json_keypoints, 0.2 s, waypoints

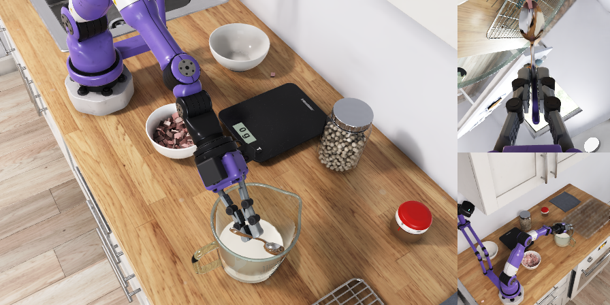R 552 36 162, 87 -4 -48, 38 67 64, 6. Camera 813 -199 770, -51 37 -78, 53 85 5
{"arm": {"points": [447.2, 40.3, 220.2, 547.2, 27.2, 153.8, 557.2, 44.7, 170.5]}}

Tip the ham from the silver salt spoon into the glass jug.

{"arm": {"points": [446.8, 34.0, 222.3, 548.2, 22.7, 158.3, 555.8, 36.0, 171.1]}}
